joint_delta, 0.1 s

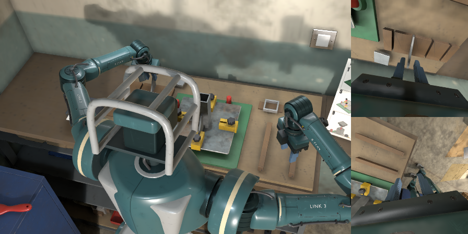R joints 77 64 -61 123 -84 108 103, 364 -268 222, 0 0 -100, -70 -71 0, 44. L joints 93 54 -105 76 -94 65 -146, 586 395 109, 27 5 -96, -18 98 0, 24. Torso joints 485. Base. Camera -409 -383 1280, 54 37 -76, 47 -88 -9

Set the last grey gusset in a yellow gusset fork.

L493499499499497493502500 B500500500
